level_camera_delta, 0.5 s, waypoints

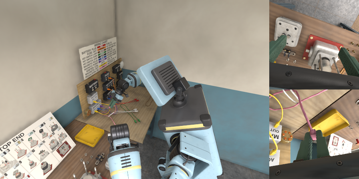R -168 702 882, -47 82 -33, 58 0 -82, 11. L -45 641 371, 0 100 0, -27 0 -96, 110. Base. Camera 870, 2 52 85, 100 -4 0

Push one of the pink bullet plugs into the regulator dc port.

R450490550500571500489 L500501500500501500500 B500500500
